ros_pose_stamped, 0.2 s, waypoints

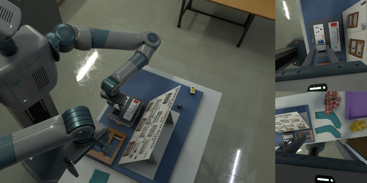R 595 -78 1279, 0 0 -100, 0 -100 0, 128. L 361 279 902, -5 17 -99, 96 27 0, 44. Base. Camera 892 -219 2133, -35 44 -83, 76 65 3
right_pose: {position: {x: 0.5946, y: -0.0779, z: 1.2789}, orientation: {x: 1.000, y: 0.000, z: -0.001, w: 0.001}}
right_gripper: {position: 0.1280}
left_pose: {position: {x: 0.3606, y: 0.2789, z: 0.9015}, orientation: {x: -0.601, y: -0.795, z: -0.052, w: 0.068}}
left_gripper: {position: 0.0438}
base: {forward: 0.0000, left: 0.0000, turn_left: 0.000}

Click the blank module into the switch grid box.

right_pose: {position: {x: 0.5946, y: -0.0777, z: 1.2789}, orientation: {x: 1.000, y: 0.000, z: -0.001, w: 0.001}}
left_pose: {position: {x: 0.3609, y: 0.2791, z: 0.8899}, orientation: {x: -0.601, y: -0.794, z: -0.053, w: 0.068}}
left_gripper: {position: 0.0318}
base: {forward: 0.0001, left: -0.0001, turn_left: 0.000}
